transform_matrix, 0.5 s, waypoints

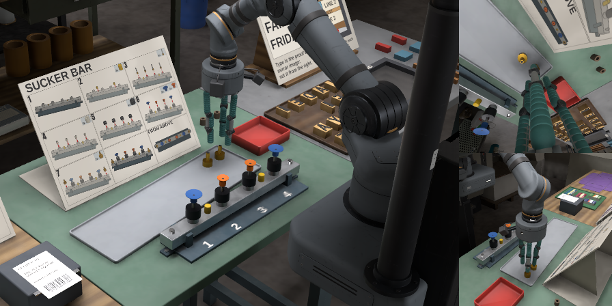R 618 -165 68, -1 0 -100, 100 1 -1, 35. Camera -468 1064 1046, 55 -64 -53, -74 -67 5
matrix: -0.015 1.000 -0.013 0.618 1.000 0.014 -0.001 -0.165 -0.001 -0.013 -1.000 0.068; gripper: 0.035

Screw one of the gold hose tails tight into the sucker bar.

matrix: -0.010 1.000 -0.005 0.617 1.000 0.010 -0.002 -0.166 -0.002 -0.005 -1.000 0.020
